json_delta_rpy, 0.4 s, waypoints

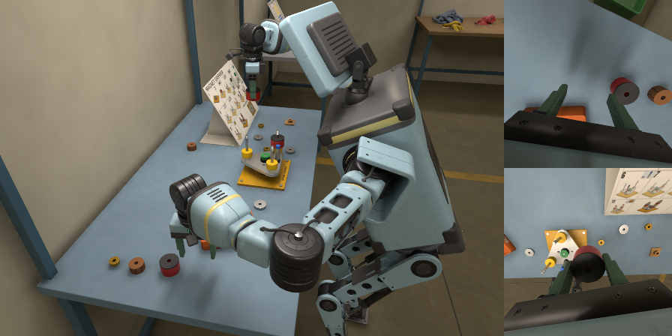R 502 -165 293, 0 -1 -100, 29 -96 1, 53. L 466 443 71, 0 0 -100, 98 22 0, 74. Base. Camera 121 1004 774, 26 -79 -56, -95 -31 -1

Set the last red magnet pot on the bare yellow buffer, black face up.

{"right": {"position": {"x": 0.0, "y": 0.0, "z": 1.2}, "grip": 0.38}, "left": {"position": {"x": -0.3, "y": 0.2, "z": 0.1}}, "base": {"forward": 18.6, "left": 33.5, "turn_left": -2.6}}
